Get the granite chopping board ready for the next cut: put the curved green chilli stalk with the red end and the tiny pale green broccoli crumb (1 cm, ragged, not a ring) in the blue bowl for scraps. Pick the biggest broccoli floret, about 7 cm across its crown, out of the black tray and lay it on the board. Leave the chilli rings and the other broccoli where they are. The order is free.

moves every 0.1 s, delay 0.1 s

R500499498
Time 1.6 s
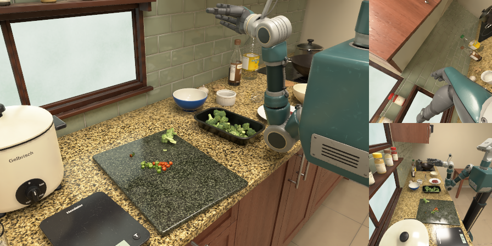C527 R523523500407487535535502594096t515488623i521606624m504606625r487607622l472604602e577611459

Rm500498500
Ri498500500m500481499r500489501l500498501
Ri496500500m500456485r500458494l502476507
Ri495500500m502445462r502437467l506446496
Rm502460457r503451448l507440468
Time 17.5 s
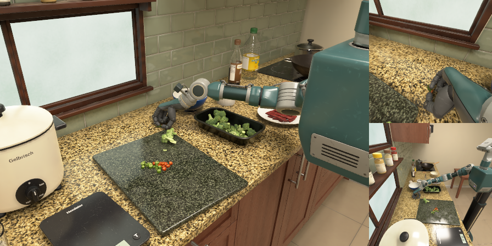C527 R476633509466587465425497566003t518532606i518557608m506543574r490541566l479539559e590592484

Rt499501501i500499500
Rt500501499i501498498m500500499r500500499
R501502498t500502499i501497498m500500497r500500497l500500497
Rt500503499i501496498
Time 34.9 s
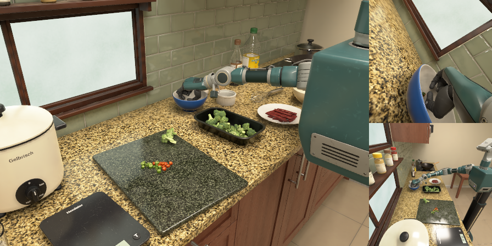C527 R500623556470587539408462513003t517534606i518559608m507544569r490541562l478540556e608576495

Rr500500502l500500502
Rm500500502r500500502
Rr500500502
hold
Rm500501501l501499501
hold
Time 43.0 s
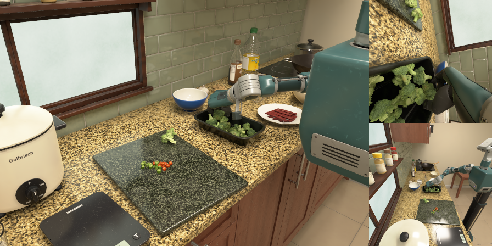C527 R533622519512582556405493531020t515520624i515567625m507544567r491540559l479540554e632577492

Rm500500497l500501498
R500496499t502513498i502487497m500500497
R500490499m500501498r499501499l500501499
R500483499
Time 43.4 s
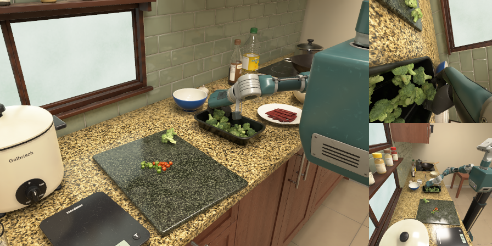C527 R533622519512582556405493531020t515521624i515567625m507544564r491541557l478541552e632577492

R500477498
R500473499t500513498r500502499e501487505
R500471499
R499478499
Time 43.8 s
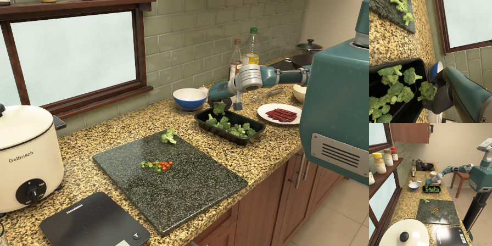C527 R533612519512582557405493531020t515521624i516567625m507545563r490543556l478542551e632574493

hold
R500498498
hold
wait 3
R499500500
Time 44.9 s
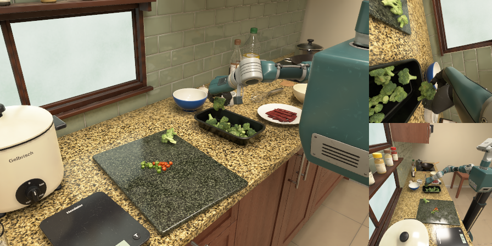C527 R533609519512582556405493531020t516521624i516567625m507545563r490543556l478542551e632571494

R499497495t500506499i500494499
R496489484500499500500m500500501r500499501
R493484470500497500500i501492498m500500502r500499502l501499501
R489487456500495500500
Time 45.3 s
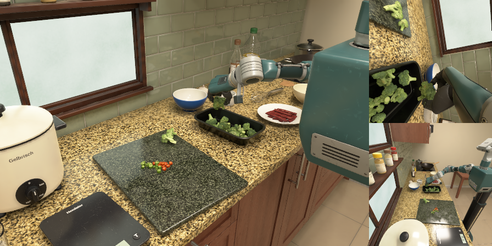C527 R532606516511582556405493530021t516521624i515568626m507545563r490543556l478542551e631571494

R488495447500493500500i501492498m500499502l500499501
R487500443500492499500
R487501442500492499500e474513499
R486502442500492500500e471514498
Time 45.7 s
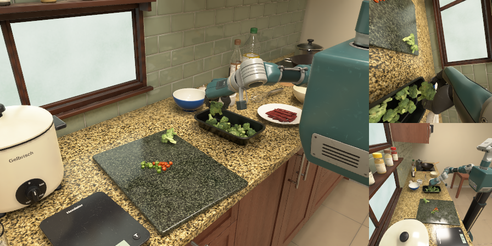C527 R526604495506582557402493520020t516520624i515567625m507544566r490542558l478541553e624576494

R486502442500492500500t500508499r500500501l501500501
R487502442500491500500
R487502442500491500500
R487502443500492500500
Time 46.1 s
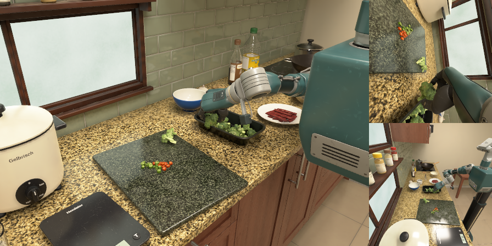C527 R520605472499582558401493508020t516520624i515567625m507544566r490542559l479541553e610582492

R487502443500492500500r500500499l500500499e457517485
R487502444500493500500e455515482
R488504447500494500500e457514478
R489510454t500509499i501492498m500501499
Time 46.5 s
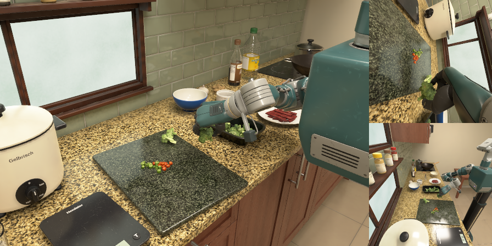C527 R514606449493582557400493498020t516520624i515567625m507544566r490542558l478541553e592590486

R492517463
R495522477
R498523488
R499520495
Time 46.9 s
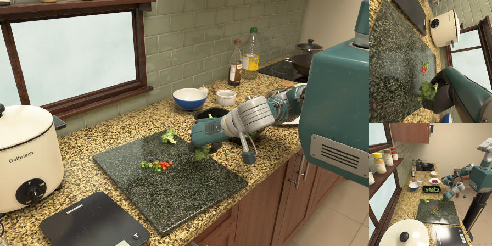C527 R511614437492582557400493496021t515520625i515567625m507545565r490542558l478541553e582596478

R500514497
R500507499
R500502499
hold
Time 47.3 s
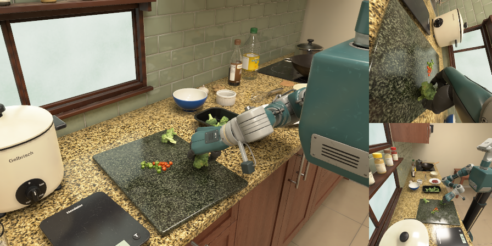C527 R511619436492582557400493496021t515520625i515567625m507545565r490542558l478541553e584599476

hold
R500500498
R500501498t500506499i501494499
Rt500502500i500498500
R500501499t500499500i500501500
Rt500499500i500501500
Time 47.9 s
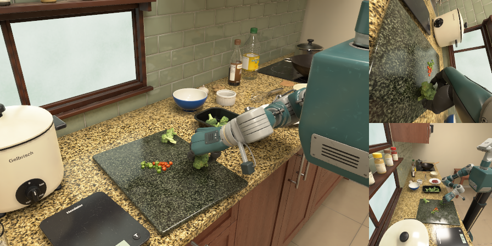C527 R511619436492582557400493496022t515520625i515568626m507545565r490542558l478541553e584599476

Rt500498500i500501500
Rt500498500i500502500
Rt500495500i500507500m500500501r500500501l500500501
Ri500509499m500499505r500499504l500499504
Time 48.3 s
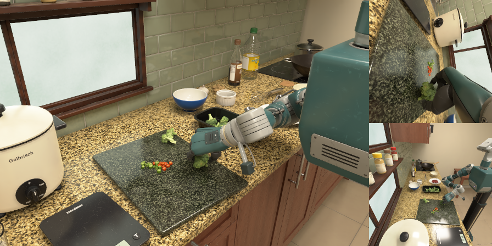C527 R511619436492582557400493496026t515517625i515571626m507545565r490542558l478541553e584599476

Rt500498500i500506500m500500506r500499504
Rt500501500i500502500m499500506r500500504l500500503
R500497499t500499500i500502500m499500504r500500503l500500502
R500486499t500494500i500508500m500499503
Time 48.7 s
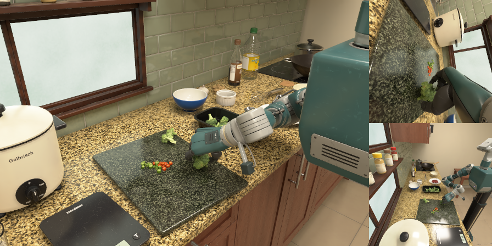C527 R511619436492582557400493496032t515515625i515578626m506544572r490541563l478540557e584599476

R500473498501500500500t500491500i500510500r500500502l500500502e486489503
R500459497504500500500i500507500r500500502e476485503
R500452497506500500500l501500501e469481500
R501462498506500500500r500499501l501499501
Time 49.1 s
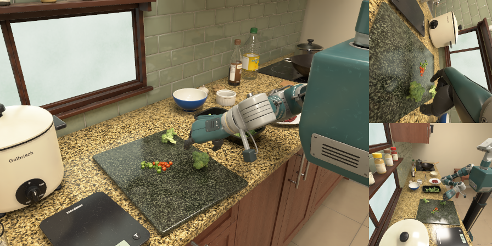C527 R511607436492580559400493496044t515506625i515587626m506543574r490541565l478540559e579595477

R500475497504499501500e480476505
R500484497503499501500e475444519
R501486499504501500500e473432523
R501486501504502500500e480445514
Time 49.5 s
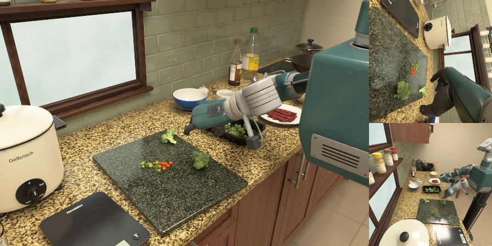C527 R511596436490576564401491494045t515505625i515588626m506543574r490540566l479539560e569583480

R501486499503501500500e486461506
R501483498503500500500e487457505
R501476498504500500500e485444503
R500473498505500500500e486442499
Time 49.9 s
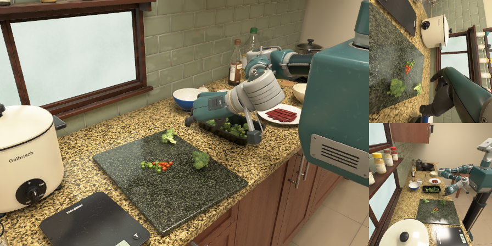C527 R512590436491573568400492495045t515505625i515588626m506543574r490540566l479539560e561563484

R500481497e492463498
hold
R501500499
hold
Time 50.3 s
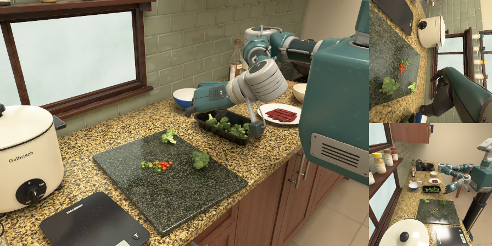C527 R512584436490571570400492495045t515505625i515588626m506543574r490540566l479539560e557547484

hold
hold
hold
hold
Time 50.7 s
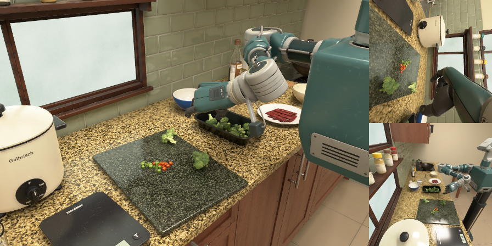C527 R512584436491571570400492495045t515505625i515588626m506543574r490540566l479539560e557547484

hold
hold
hold
hold
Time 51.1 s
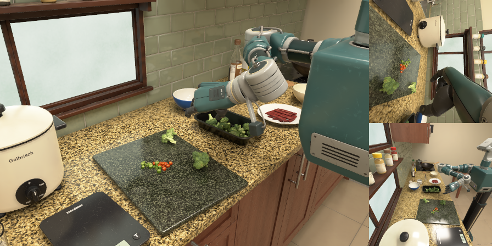C527 R512584436491571570400492495045t515505625i515588626m506543574r490540566l479539560e557547484

done
